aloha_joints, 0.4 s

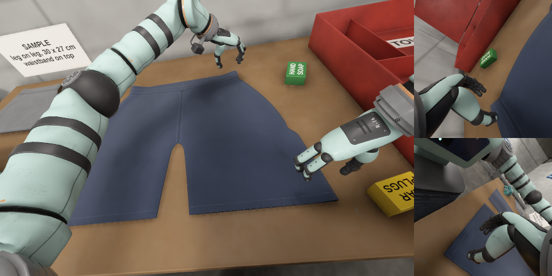R joints 94 54 -51 110 141 -91 -14, 459 -36 881, 3 2 -100, -44 90 0, 46, tips 13 10 105, 18 68 105, 3 69 105. L joints 98 55 -55 53 -106 74 120, 769 245 875, 19 10 -98, -61 79 -4, 46, tips 12 -10 104, 18 -69 105, 4 -69 105. Torso joints 92. Base. Head 26 32. Camera 258 39 1177, 53 37 -76, 41 -90 -15
[1.711, 0.952, -0.958, 0.922, -1.850, 1.287, 2.091, 0.57, 0.012, -0.010, 0.104, 0.018, -0.069, 0.105, 0.004, -0.069, 0.105, 1.634, 0.942, -0.888, 1.913, 2.455, -1.587, -0.243, 0.58, 0.013, 0.010, 0.105, 0.018, 0.068, 0.105, 0.003, 0.069, 0.105, 0.092, 0.000, 0.000, 0.000, 0.451, 0.550]

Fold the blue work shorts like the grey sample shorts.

[1.738, 0.863, -0.967, 0.731, -1.808, 1.334, 1.970, 0.58, 0.012, -0.010, 0.104, 0.018, -0.069, 0.105, 0.003, -0.069, 0.105, 1.601, 0.923, -0.910, 1.878, 2.460, -1.607, -0.281, 0.58, 0.012, 0.010, 0.104, 0.018, 0.069, 0.105, 0.003, 0.069, 0.105, 0.092, 0.000, 0.000, 0.000, 0.450, 0.552]
